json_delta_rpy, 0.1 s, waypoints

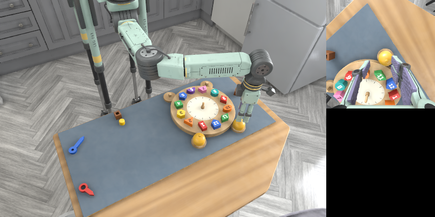R 793 249 90, 0 0 -100, 81 -59 0, 55. Base. Camera 1205 -324 838, -58 31 -75, 47 88 0

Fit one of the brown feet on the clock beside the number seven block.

{"arm": {"position": {"x": -28.2, "y": 22.2, "z": 5.6}, "rotation": {"roll": -0.1, "pitch": 0.2, "yaw": 1.8}, "grip": 0.46}, "base": {"forward": -0.7, "left": -0.1, "turn_left": 0.0}}
